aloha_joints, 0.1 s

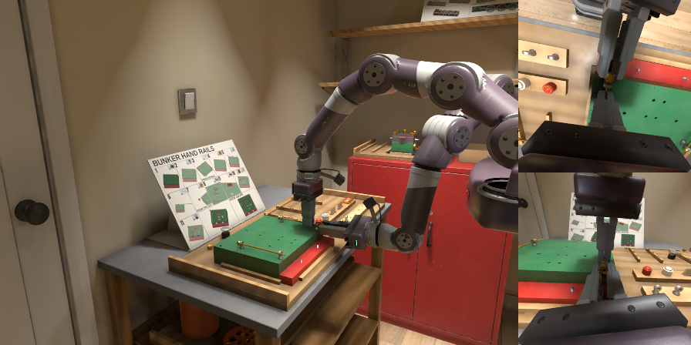R joints -57 62 50 53 59 -78 154, 489 122 78, 100 -2 -7, 0 -97 24, 14. L joints -8 51 17 71 -1 40 9, 542 123 88, 0 1 -100, 0 100 1, 3. Torso joints 766. Base. Camera 94 1059 494, 53 -81 -24, -84 -54 -3
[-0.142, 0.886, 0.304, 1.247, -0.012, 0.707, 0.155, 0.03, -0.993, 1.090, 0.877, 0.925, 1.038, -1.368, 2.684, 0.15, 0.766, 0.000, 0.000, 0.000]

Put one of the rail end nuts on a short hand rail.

[-0.142, 0.893, 0.305, 1.243, -0.011, 0.703, 0.156, 0.00, -0.992, 1.090, 0.876, 0.925, 1.038, -1.365, 2.681, 0.31, 0.766, 0.000, 0.000, 0.000]
